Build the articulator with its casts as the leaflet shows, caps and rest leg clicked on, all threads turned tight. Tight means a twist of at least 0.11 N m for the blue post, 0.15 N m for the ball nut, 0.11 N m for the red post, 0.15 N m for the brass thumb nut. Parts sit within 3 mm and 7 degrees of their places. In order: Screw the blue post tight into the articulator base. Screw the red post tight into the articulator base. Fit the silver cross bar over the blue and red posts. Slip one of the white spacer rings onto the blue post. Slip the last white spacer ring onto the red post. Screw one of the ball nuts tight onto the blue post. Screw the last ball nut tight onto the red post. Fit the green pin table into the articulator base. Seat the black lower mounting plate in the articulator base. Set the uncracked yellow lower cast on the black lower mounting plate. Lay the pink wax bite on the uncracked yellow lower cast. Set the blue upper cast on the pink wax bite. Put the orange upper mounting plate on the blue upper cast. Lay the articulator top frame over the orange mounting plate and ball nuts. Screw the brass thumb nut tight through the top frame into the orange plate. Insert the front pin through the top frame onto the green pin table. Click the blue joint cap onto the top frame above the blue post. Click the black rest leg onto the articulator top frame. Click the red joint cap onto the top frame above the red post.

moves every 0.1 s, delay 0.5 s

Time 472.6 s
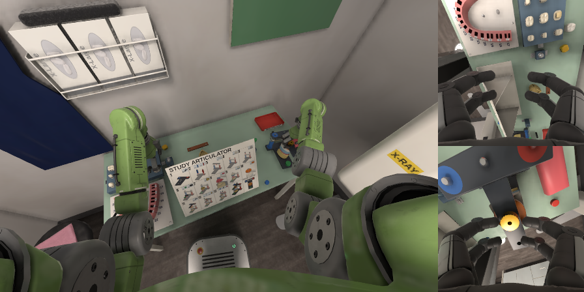C556 R602677371501600493599500512034t519475630i518525630m482524630r482476630e572605304 L435647332500600500484500599049t518532630i518468631m482468630r482532631e447607259 E493556

R501499507501442500500
R500499507501442500500
R498499507500443500500
R496499507500443500500
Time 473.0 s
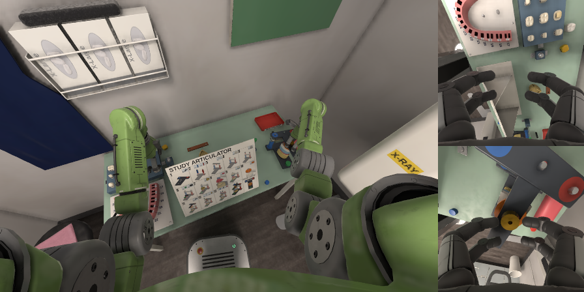C556 R605677373505600496558501581034t519475630i518525630m482524630r482476630e572608304 L435647332500600500484500599049t518532630i518468631m482468630r482532631e447607259 E493556

R494498506501442500500
R493499504501442500500
R492499503500442500500
R492499502500442500500
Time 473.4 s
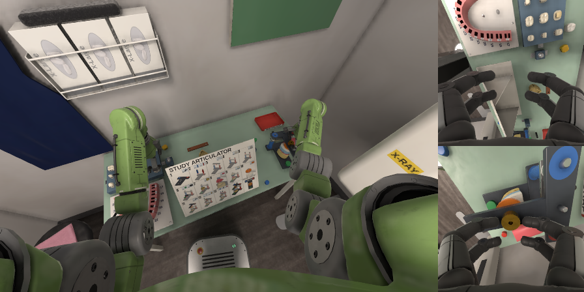C556 R606677376506600501478500598034t519475630i518525630m482524630r482476630e572610304 L435647332500600500484500599049t518532630i518468631m482468630r482532631e447607259 E493556

R491499500500442500500
R491499498500442500500
R491498497501442500500
R491499495501442500500
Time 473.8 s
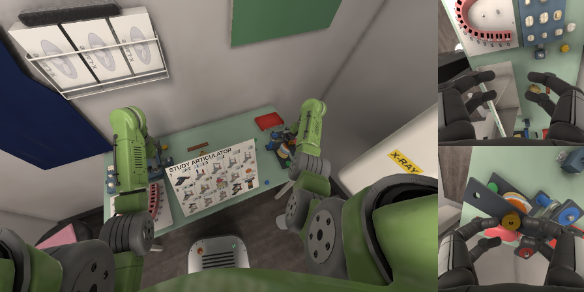C556 R603677379503600506413500550034t519475630i518525630m482524630r482476630e572612304 L435647332500600500484500599049t518532630i518468631m482468630r482532631e447607259 E493556

R492499493500443500500
R494499492500443500500
R496499491500442500500
R497499491500446500500
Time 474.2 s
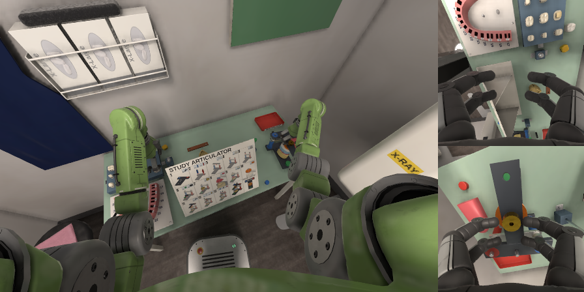C556 R600677380498600506405500468034t519475630i518525630m482524630r482476630e572613304 L435647332500600500484500599049t518532630i518468631m482468630r482532631e447607259 E493556

R498498494500466500500
R499499497500487500500
hold
R499499499500500500500
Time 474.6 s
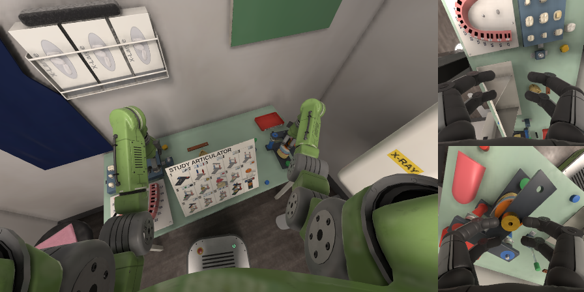C556 R597677377494600503460500409034t519475630i518525630m482524630r482476630e572614304 L435647332500600500484500599049t518532630i518468631m482468630r482532631e447607259 E493556

R499499499t500503500i500497500m500498500r500503500
Rt500509500i500492500m500492500r500508500e499505500
Rt500512500i500488500m500488500r500512500
Rt500510500i500489500
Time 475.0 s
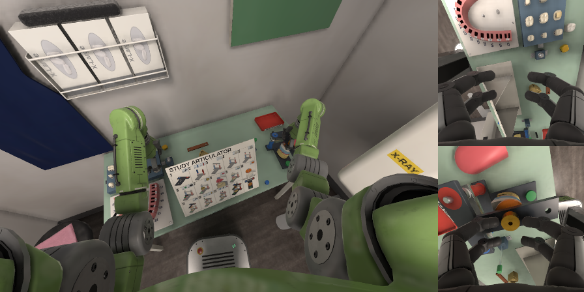C556 R596677375493600500500500400034t519475630i518525630m482524630r482476630e572614304 L435647332500600500484500599049t518532630i518468631m482468630r482532631e447607259 E493556

Rt500500497i500495496m500497497r500503497
R499500498t500506494i500486490m500492493r500509493
R499501498t500512490i500478484m500485488r500515488
R500501499i500480487
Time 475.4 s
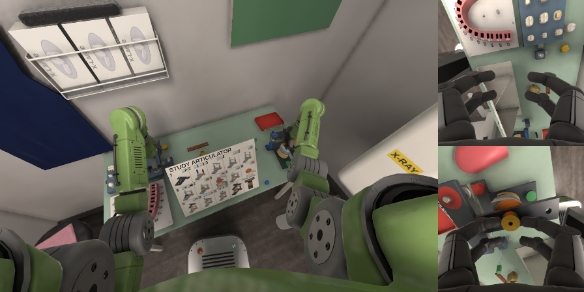C556 R596677376493600500500500400022t519481631i518520631m482518631r482482631e572615304 L435647332500600500484500599049t518532630i518468631m482468630r482532631e447607259 E493556

R500502500500504500500t499518491i500475486m500488494r500512494
R500502502500523500500m500488495
R501502505500544500500
R502503506500555500500m500488493r500512493e500501500
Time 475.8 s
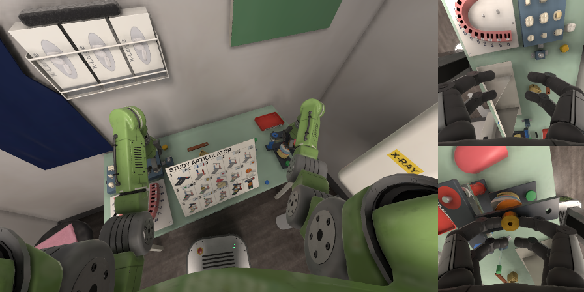C556 R596677375493600500500500400021t519481630i518518630m482507624r482493624e571615304 L435647332500600500484500599049t518532630i518468631m482468630r482532631e447607259 E493556

R504503506500557500500e500501501
R505503505500558500500e500500500
R507503504500558501500e500498500
R508503502501558500500
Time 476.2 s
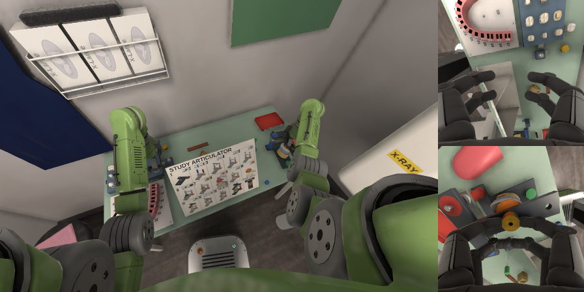C556 R597677377494600502469500405021t518482630i518519630m482506626r482493626e572614304 L435647332500600500484500599049t518532630i518468631m482468630r482532631e447607259 E493556

R508503500501558500500
R508503498500558500500
R508503497500558500500
R507503495500558500500
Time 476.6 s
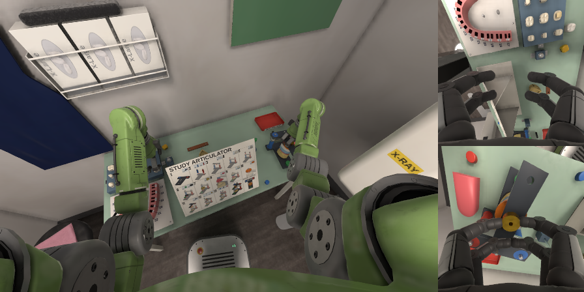C556 R599677380497600506409500458021t518482630i518519630m482506626r482493626e572614305 L435647332500600500484500599049t518532630i518468631m482468630r482532631e447607259 E493556

R507503493500558500500
R506503492500558500500
R504503491500558499500
R502503490500558499500e499499499
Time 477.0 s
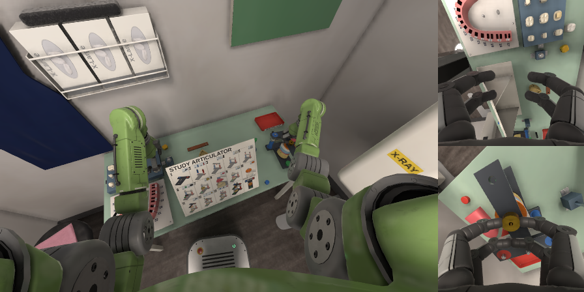C556 R603677380503600506408500538021t518482630i518519630m482506626r482493626e572613305 L435647332500600500484500599049t518532630i518468631m482468630r482532631e447607259 E493556

R500504489500558500500e499500500
R499504490500558500500e500499500
R497503490499558500500
R495503491499558500500i499474485m500488492
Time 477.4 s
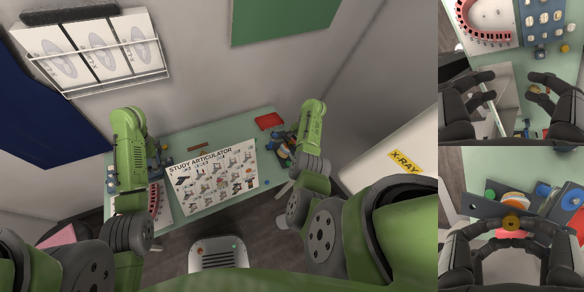C556 R606677378506600503466500594021t518482630i518519630m482506626r482493626e572611305 L435647332500600500484500599049t518532630i518468631m482468630r482532631e447607259 E493556

R494504491499558500500i499474485
R492504492499558500500i499474485
R492504494499558500500i499474485
R491504496499558500500i499474485
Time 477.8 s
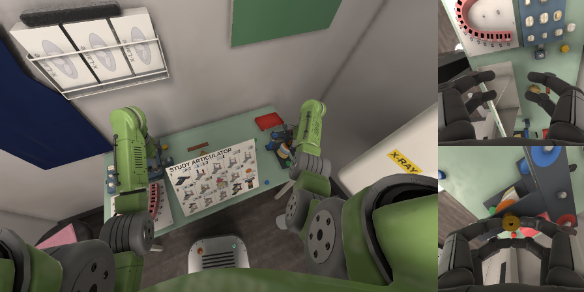C556 R605678374506600497546500589021t518482630i518519630m482506626r482493626e572610304 L435647332500600500484500599049t518532630i518468631m482468630r482532631e447607259 E493556

R491504497499558500500i499474485
R491504499499558500500i498474485e500495501
R491504501499558501500i498474485e500497501
R492504502500558501500i498474485
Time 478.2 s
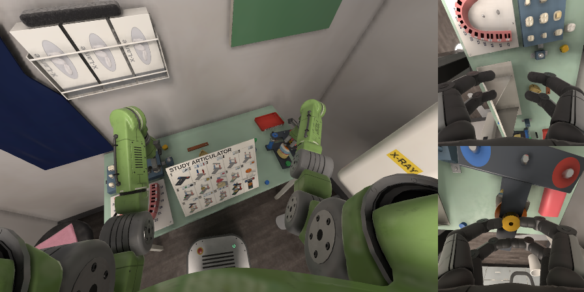C556 R603678372502600494597500526021t518482630i518519630m482506626r482493626e572607305 L435647332500600500484500599049t518532630i518468631m482468630r482532631e447607259 E493556

R493503503500554501500i498474485
R495502502499535501500i498474485
R498500500499514501500i498474484
Ri498474484
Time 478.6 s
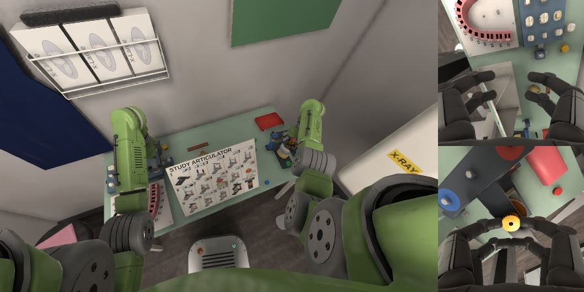C556 R599678372497600495584500446021t518482630i518519630m482506626r482493626e572604305 L435647332500600500484500599049t518532630i518468631m482468630r482532631e447607259 E493556

Ri498474484
Ri498474484
Ri498474484
Rt501513493i498480489m500491494r500510494
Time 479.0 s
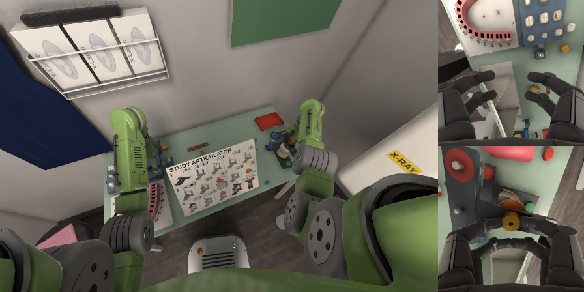C556 R597678374494600497547500412021t518482630i518519630m482506626r482493626e572602305 L435647332500600500484500599049t518532630i518468631m482468630r482532631e447607259 E493556

R499500498t500504498i499492497m500497498r500504498
Rt500499500i500500501m500501500r500499500
Rt500499500i500501500
Rt500498500i500502500m500502500r500498500
Rt500498500i500503500m500502500r500497500
R500499498500497500500t500495500i500506500m500508501r500492501
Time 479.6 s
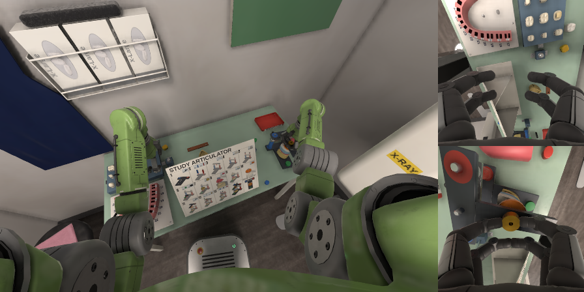C556 R597678374494600497547500412021t518482630i518519630m482506626r482493626e572602305 L435647332500600500484500599049t518532630i518468631m482468630r482532631e447607259 E493556

R502498496500478500500t500493500i500507500m500514503r500486503
R504498494500456500500t500496500i500504500m500513504r500487504
R505498494500445500500t501500500i500500499m500509503r500491503
R507498495501443500500i500498500m500505502
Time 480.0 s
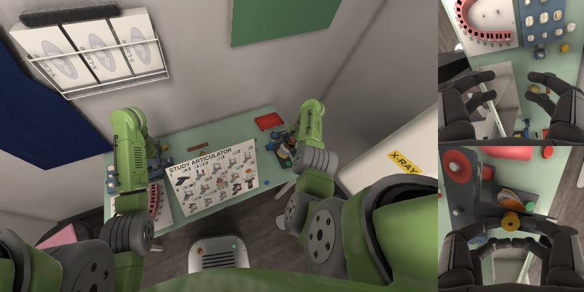C556 R597678373494600497547500412026t518479631i518521631m482508626r482492626e572602305 L435647332500600500484500599049t518532630i518468631m482468630r482532631e447607259 E493556

R507499496501443500500r500498501
R508499497500443500500t500501500i500499500e500509500
R508499499500443500500r500499500
R508498502500442500500m500501500r500499500
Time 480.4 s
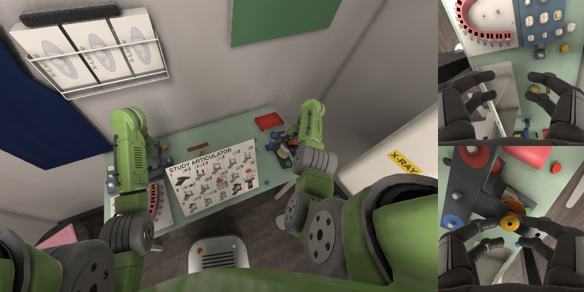C556 R599678372496600494584500446036t518474631i518526631m482522630r482478630e572604305 L435647332500600500484500599049t518532630i518468631m482468630r482532631e447607259 E493556

R507498504500442500500
R505499505500443500500
R504499505501443500500
R502499506501443500500
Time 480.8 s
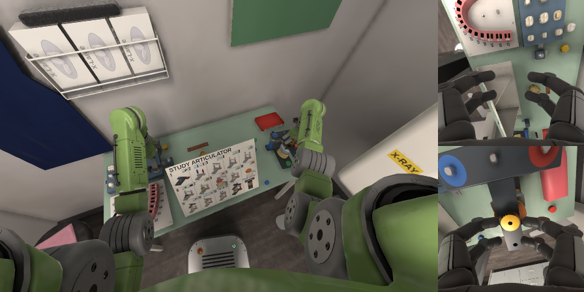C556 R602677371501600493597500526033t519475631i518525631m482524630r482476631e572606304 L435646332500600500484500599049t518532630i518468631m482468630r482532631e447607259 E493556

R501499506500443500500
R499499507500443500500
R498499508500442500500
R496499507501442500500
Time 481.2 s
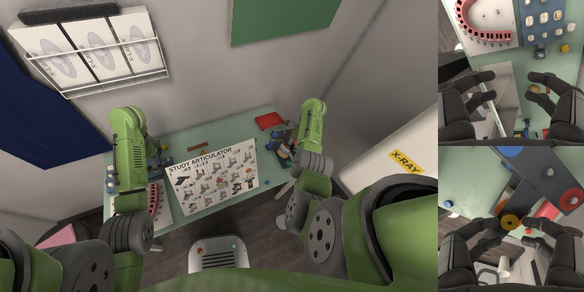C556 R605676374506600497546500589033t519476631i518525631m482525631r482476630e572609304 L435646332500600500484500599049t518532630i518468631m482468630r482532631e447607259 E493556

R494499506501443500500
R493500504500443500500
R492498503500443499500
R491499501500443500500
